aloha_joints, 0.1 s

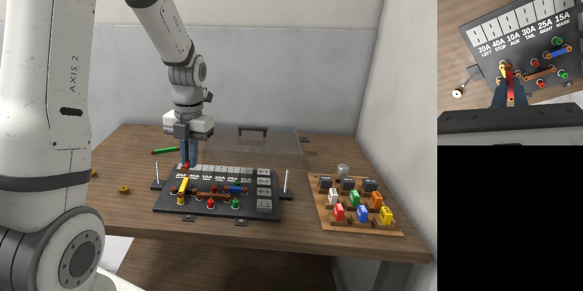R joints -8 14 123 1 43 2, 469 57 94, 0 1 -100, 10 -100 -1, 11. Torso joints 469. Base. Camera -94 -317 458, 80 42 -43, 47 -88 1
[-0.135, 0.250, 2.151, 0.011, 0.742, 0.030, 0.10, 0.469, 0.000, 0.000, 0.000]

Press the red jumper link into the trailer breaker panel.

[-0.041, 0.258, 2.191, -0.004, 0.696, -0.220, 0.00, 0.469, 0.000, 0.000, 0.000]
